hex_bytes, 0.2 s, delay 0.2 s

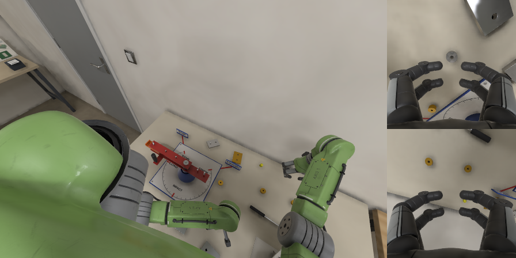R 475 674 240, 0 100 0, -98 0 21, 28, tips 18 -22 130, 18 22 130, -18 22 130, -18 -22 130. L 119 823 62, 0 100 0, -99 0 -14, 31, tips 19 23 130, 18 -23 131, -18 -23 130, -18 23 131. Base. Camera 869, 0 79 61, 100 0 0

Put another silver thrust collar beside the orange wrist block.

800800800800800800C658008008008008008008008008008008008008067FB8C17F28027FFC22800800800800800800800800800800800800800800800
